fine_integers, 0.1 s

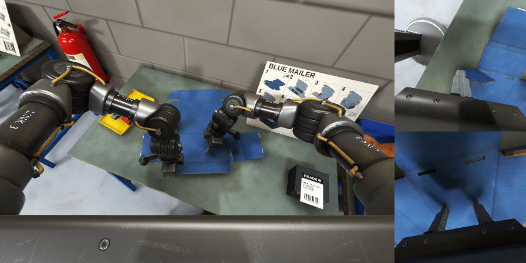R 499 -48 17, 0 26 -97, -100 -2 0, 55. L 363 93 72, 0 0 -100, 100 2 0, 0. Base. Head 0 58. Camera 116 0 744, 53 0 -85, 0 -100 0
49905,-4819,1685,-21065,20560,2752,5483,36261,9286,7227,-21934,-22487,53,0,0,0,0,9,10133

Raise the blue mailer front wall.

49757,-4916,690,-21127,20560,2760,5609,38676,9389,8358,-21944,-22529,-13,0,7,0,0,17,10130
